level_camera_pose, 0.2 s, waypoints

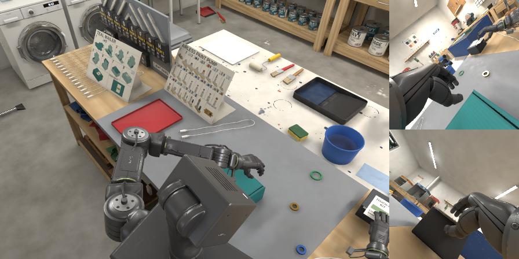R 662 1014 576, 39 47 79, 21 -88 42, 29, tips 13 19 104, 18 61 105, 4 61 105, -11 61 102, -23 63 92. L 231 929 717, 33 94 8, -91 34 -25, 20, tips 12 -23 105, 18 -55 105, 3 -55 105, -11 -57 102, -23 -58 92. Base. Camera 1089, 0 69 72, 100 0 0
R665754394539547579521412542029t500500500i500500500m500500500r500500500l500500500 L558732429533594508409534475020t500500500i500500500m500500500r500500500l500500500 B500500500

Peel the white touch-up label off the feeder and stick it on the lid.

Ri500499500m500499500r500498500l500499500 Lr500499500
